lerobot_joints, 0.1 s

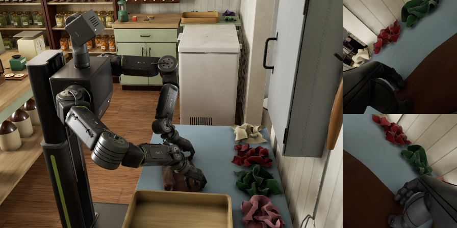R joints 83 51 -116 104 36 -39 70, 530 -195 772, 1 0 -100, 96 26 1, 28, tips 12 19 104, 20 59 105, 5 60 105, -8 34 55, -18 33 50. L joints 93 4 -129 101 49 -72 132, 473 -4 772, 1 0 -100, -96 -27 -1, 27, tips 12 -20 104, 20 -60 105, 5 -60 105, -8 -34 55, -18 -33 50. Torso joints 675. Base. Camera 596 -1252 1675, -13 87 -47, 99 13 -3
{"right_j1.pos": 83.1, "right_j2.pos": 50.6, "right_j3.pos": -116.3, "right_j4.pos": 104.1, "right_j5.pos": 35.8, "right_j6.pos": -39.0, "right_j7.pos": 70.4, "right_grip.pos": 35, "right_thumb_x.pos": 12.3, "right_thumb_y.pos": 19.1, "right_thumb_z.pos": 104.5, "right_index_x.pos": 19.8, "right_index_y.pos": 59.5, "right_index_z.pos": 105.3, "right_middle_x.pos": 5.1, "right_middle_y.pos": 59.8, "right_middle_z.pos": 105.0, "right_ring_x.pos": -8.0, "right_ring_y.pos": 34.1, "right_ring_z.pos": 55.4, "right_little_x.pos": -18.2, "right_little_y.pos": 33.1, "right_little_z.pos": 49.8, "left_j1.pos": 92.7, "left_j2.pos": 4.1, "left_j3.pos": -128.9, "left_j4.pos": 101.3, "left_j5.pos": 48.9, "left_j6.pos": -72.4, "left_j7.pos": 131.5, "left_grip.pos": 34, "left_thumb_x.pos": 12.5, "left_thumb_y.pos": -20.2, "left_thumb_z.pos": 104.0, "left_index_x.pos": 19.8, "left_index_y.pos": -60.2, "left_index_z.pos": 105.1, "left_middle_x.pos": 5.1, "left_middle_y.pos": -59.5, "left_middle_z.pos": 104.8, "left_ring_x.pos": -8.4, "left_ring_y.pos": -34.0, "left_ring_z.pos": 55.4, "left_little_x.pos": -18.0, "left_little_y.pos": -32.9, "left_little_z.pos": 49.8, "t1.pos": 675.5, "forward.pos": 0.0, "left.pos": 0.0, "turn_left.pos": 0.0}

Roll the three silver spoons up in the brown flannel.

{"right_j1.pos": 82.7, "right_j2.pos": 50.6, "right_j3.pos": -116.3, "right_j4.pos": 104.1, "right_j5.pos": 35.2, "right_j6.pos": -39.0, "right_j7.pos": 70.7, "right_grip.pos": 4, "right_thumb_x.pos": 14.4, "right_thumb_y.pos": 36.9, "right_thumb_z.pos": 99.6, "right_index_x.pos": 19.0, "right_index_y.pos": 51.4, "right_index_z.pos": 103.6, "right_middle_x.pos": 4.6, "right_middle_y.pos": 52.0, "right_middle_z.pos": 102.3, "right_ring_x.pos": -8.0, "right_ring_y.pos": 34.1, "right_ring_z.pos": 52.4, "right_little_x.pos": -17.1, "right_little_y.pos": 33.1, "right_little_z.pos": 48.0, "left_j1.pos": 92.4, "left_j2.pos": 3.9, "left_j3.pos": -129.0, "left_j4.pos": 101.1, "left_j5.pos": 49.0, "left_j6.pos": -72.5, "left_j7.pos": 131.5, "left_grip.pos": 0, "left_thumb_x.pos": 14.5, "left_thumb_y.pos": -39.2, "left_thumb_z.pos": 99.0, "left_index_x.pos": 18.8, "left_index_y.pos": -50.2, "left_index_z.pos": 103.1, "left_middle_x.pos": 5.1, "left_middle_y.pos": -50.5, "left_middle_z.pos": 101.8, "left_ring_x.pos": -8.4, "left_ring_y.pos": -34.0, "left_ring_z.pos": 52.4, "left_little_x.pos": -17.0, "left_little_y.pos": -32.9, "left_little_z.pos": 47.8, "t1.pos": 674.9, "forward.pos": 0.0, "left.pos": 0.1, "turn_left.pos": 0.0}
